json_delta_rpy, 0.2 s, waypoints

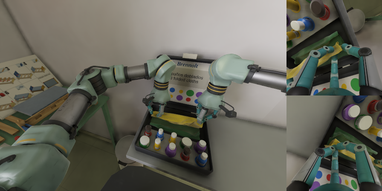R 508 -106 98, -7 0 -100, -1 100 0, 6, tips 0 3 145, 12 8 140, -12 10 149. L 505 96 76, -7 0 -100, -1 100 0, 16, tips 0 30 147, 9 -4 147, -8 -4 146. Base. Head 20 36. Camera 109 30 477, 76 28 -59, 34 -94 0

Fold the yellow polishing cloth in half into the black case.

{"right": {"position": {"x": 5.7, "y": -0.1, "z": 11.2}, "rotation": {"roll": -0.1, "pitch": -1.0, "yaw": 0.0}, "grip": 0.11, "thumb": {"thumb_x": 0.0, "thumb_y": 14.0, "thumb_z": -9.1}, "index": {"index_x": 0.2, "index_y": -0.3, "index_z": 0.0}, "middle": {"middle_x": 26.8, "middle_y": -18.5, "middle_z": -18.7}}, "left": {"position": {"x": 6.9, "y": 1.0, "z": 19.6}, "rotation": {"roll": 0.1, "pitch": -0.8, "yaw": -0.1}, "grip": 0.09, "index": {"index_x": -2.3, "index_y": 0.1, "index_z": -0.9}, "middle": {"middle_x": 2.7, "middle_y": 0.7, "middle_z": -1.1}}}
